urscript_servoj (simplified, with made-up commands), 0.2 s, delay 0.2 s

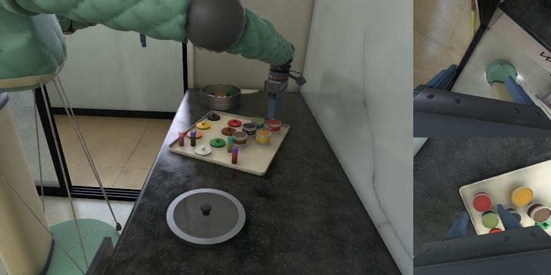R joints 81 32 -101 81 -95 73 -87, 883 -152 86, 0 0 -100, -68 -73 0, 66. L joints -11 65 12 139 73 -108 41, 456 451 242, 0 0 -100, 0 -100 0, 110. Torso joints 801. Base. Camera 393 -1066 515, 22 85 -47, 97 -24 0
right: servoj([1.4145, 0.5573, -1.7665, 1.4078, -1.6619, 1.2666, -1.5115])
right: rq_move(103)
left: servoj([-0.1876, 1.1344, 0.2137, 2.4243, 1.2800, -1.8900, 0.7173])
left: rq_move(0)
set_torso([0.801])
set_base([0.000, 0.000, 0.0000])

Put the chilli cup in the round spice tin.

right: servoj([1.3910, 0.5506, -1.7736, 1.3843, -1.6773, 1.2428, -1.5239])
